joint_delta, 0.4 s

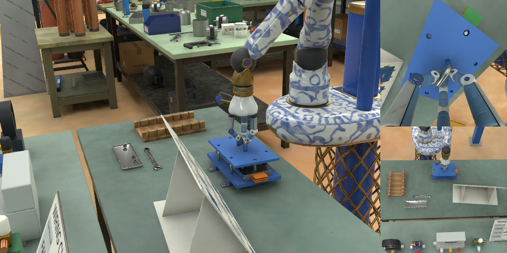R joints -72 33 -54 122 -141 -43 -7, 401 170 112, 1 0 -100, -100 1 -1, 0, tips 0 -8 146, 5 3 146, -5 3 145. Torso joints 593. Base. Camera 978 1385 703, -30 -88 -37, -94 34 -5

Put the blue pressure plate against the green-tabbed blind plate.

R506505509504509511493529t500524484i472484474m528484476 B500500500
